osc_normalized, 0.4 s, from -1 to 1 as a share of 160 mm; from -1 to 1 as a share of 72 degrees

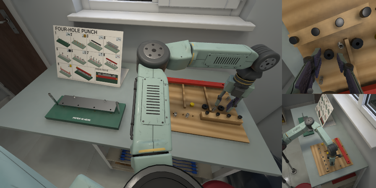R 725 -162 46, 0 0 -100, 8 100 0, 39. Base. Camera 228 35 505, 62 30 -73, 43 -90 0

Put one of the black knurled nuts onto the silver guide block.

[0.001, 0.003, -0.100, 0.000, 0.000, 0.007, 0.36, 0.000, 0.000, 0.000]
